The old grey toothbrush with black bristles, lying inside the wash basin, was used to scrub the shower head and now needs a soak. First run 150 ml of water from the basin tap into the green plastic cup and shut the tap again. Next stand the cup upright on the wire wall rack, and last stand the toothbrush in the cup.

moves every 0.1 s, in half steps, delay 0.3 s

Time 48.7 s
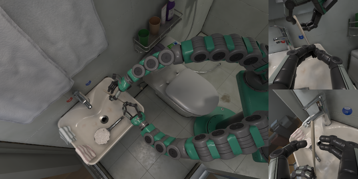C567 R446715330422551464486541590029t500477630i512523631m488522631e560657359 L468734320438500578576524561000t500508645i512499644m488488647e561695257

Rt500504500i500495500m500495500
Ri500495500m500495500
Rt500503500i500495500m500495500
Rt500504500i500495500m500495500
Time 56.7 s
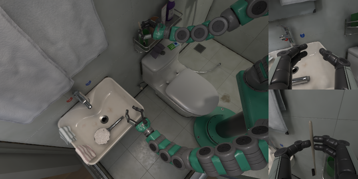C567 R496671412411514544544495590004t500487630i512507630m488508630e610627388 L475734311438500578576524560031t500525645i512476647m488476647e563691243

R487502562506512506500e467512499
R470506546e456512494
R468510533501504501500e462514499
R475506520
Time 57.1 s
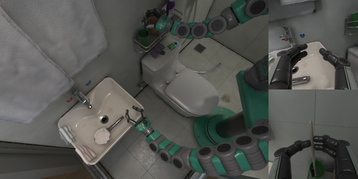C567 R499669429417506555555492583004t500487630i512508630m488508630e608628389 L475734311438500578576524561031t500525645i512476647m488476647e563691243

R487502510
hold
hold
hold
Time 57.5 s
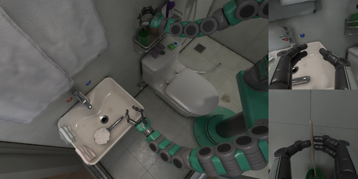C567 R493670434418505557556492582004t500487630i512508630m488508630e602630390 L475734311438500578576524561031t500525645i512476647m488476647e563691243

R499516499501500499500
R497532500503500497500
R497554500506498497500
R496568499507498496500e467534488
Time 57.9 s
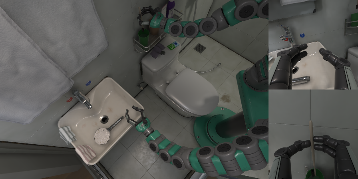C567 R493671434418505557556491582004t500487630i512508630m488508630e602630389 L475734311438500578576524560031t500525645i512476647m488476647e563691243

R496574499508500494500e456534465
R494568497510500493500e454534453
R496560496510500493500e460534453
R496554493510500493500e464536454
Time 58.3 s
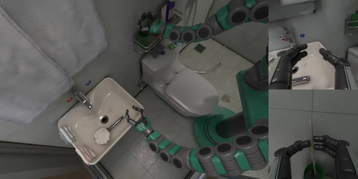C567 R493684433417505556555485582004t500487630i512508630m488508630e595637387 L475734311438500578576524561031t500525645i512476647m488476647e563691243

R497552492511500491500e467538457
R496548490511500491500
R496536493508500494500
R499526496506500497500
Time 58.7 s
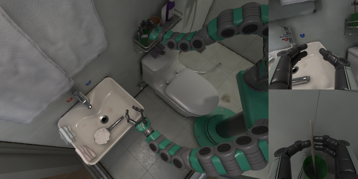C567 R492696432417505556554476581004t500487630i512508630m488508630e588645377 L475734311438500578576524561031t500525645i512476647m488476647e563691243

hold
R500506500
hold
hold
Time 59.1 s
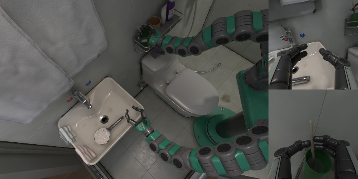C567 R491702431417505556553471580004t500487630i512508630m488508630e585649375 L475734311438500578576524560031t500525645i512476647m488476647e563691243

R500502500t500504498i500498499m500497499
R500504500t500501500i500499500m500499500
Rt500499500i500501500m500501500
Rt500499500i500501500m500501500
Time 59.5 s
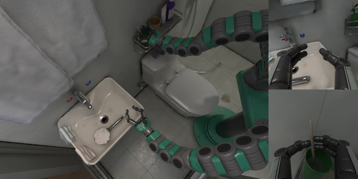C567 R491702431418505556553471580004t500487630i512508630m488508630e584649375 L475734311438500578576524560031t500525645i512476647m488476647e563691243

Rt500498499i500502499m500502499
R501500499t500497500i500503500m500503500
R510496493500500497500t500494500i500508500m500507500
R520492483497500494500t500490501i500513500m500512500
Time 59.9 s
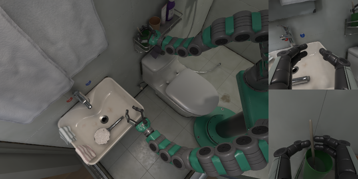C567 R491703431418505556553471580007t500485630i512509631m488509631e584649375 L475734311438500578576524560031t500525645i512476647m488476647e563691243

R535484470493500493500t500487500i500516500m500516500
R546476461489500489500t500485502i500518502m500519502e552446469
R553466457484502488500t500485508i500518509m500518509e566432466
R554460458479504488500t500488512i500516512m500516512
